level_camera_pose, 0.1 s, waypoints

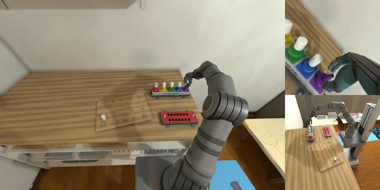R 317 483 584, 0 100 0, -7 0 100, 32, tips 12 15 104, 20 58 105, 6 62 106. Base. Camera 583, 0 72 70, 100 0 0
R579621396500600500493500600032t500500500i500500500m500500500 B500500500

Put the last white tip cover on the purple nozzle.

R568612391500600500494500600032t500502500i500503500
